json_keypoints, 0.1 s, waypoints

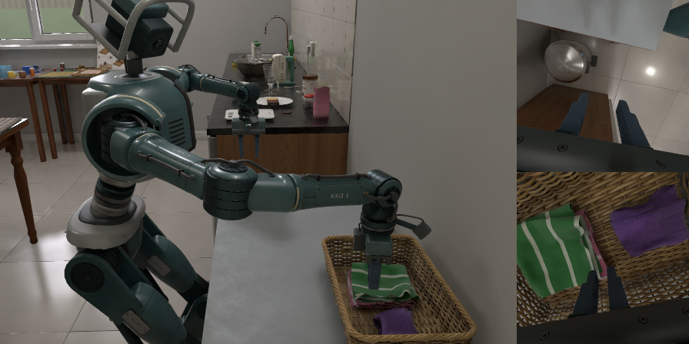R 562 -340 841, 1 1 -100, -15 -99 -2, 14. L 302 349 891, 0 0 -100, -100 1 0, 40. Base. Camera 318 -1151 1395, 1 93 -36, 100 -1 -1
{"right": {"points": [560.5, -342.2, 960.8, 564.6, -323.8, 841.0, 559.4, -357.2, 840.5]}, "left": {"points": [301.8, 349.5, 1011.2, 271.5, 349.1, 891.3, 331.5, 348.7, 891.2]}, "base": [0.0, 0.0, 0.000]}

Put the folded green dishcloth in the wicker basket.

{"right": {"points": [560.0, -340.9, 965.7, 564.0, -322.8, 845.9, 558.7, -356.2, 845.4]}, "left": {"points": [302.2, 348.3, 1010.9, 272.0, 348.4, 891.0, 332.0, 348.0, 890.8]}, "base": [-0.4, 0.3, 0.000]}
